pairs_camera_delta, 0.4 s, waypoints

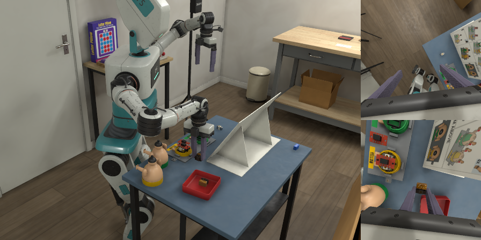R 83 162 1616, 2 89 45, 85 22 -48, 33. L 133 -300 1973, -2 88 47, 52 41 -75, 128. Base. Camera 979, 2 -88 -47

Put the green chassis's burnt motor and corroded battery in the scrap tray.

R: position x=-6 y=+65 z=-102 rotation rx=+1.0 ry=-3.8 rz=+0.4 grip=-9 | L: position x=+0 y=+0 z=+0 rotation rx=+0.1 ry=+0.0 rz=+0.0 | base forward=+0 left=+0 turn_left=+0.0
